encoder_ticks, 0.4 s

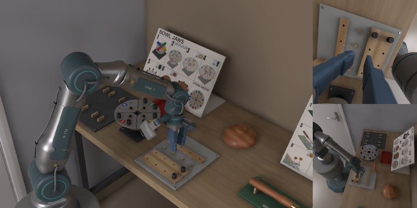R joints 60 17 108 0 55 -109, 274 -422 89, 0 0 -100, -75 67 0, 25. Torso joints 75. Base. Camera -977 -443 1202, 81 6 -59, 6 -100 -1
2733,2239,3277,2052,2676,812,25,75,0,0,2048

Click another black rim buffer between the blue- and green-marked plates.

2816,2264,3304,2047,2617,738,25,75,0,0,2048
